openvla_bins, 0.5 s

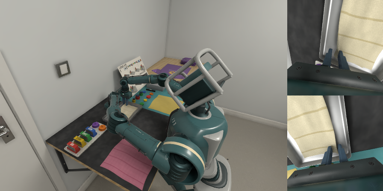R -154 69 1230, -3 86 51, -89 -26 38, 20. L -245 163 1064, -28 75 60, 84 50 -22, 20. Base. Camera 716, 2 -86 -51

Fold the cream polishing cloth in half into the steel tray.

130 87 99 128 128 128 87 135 94 100 128 128 128 88 128 128 128
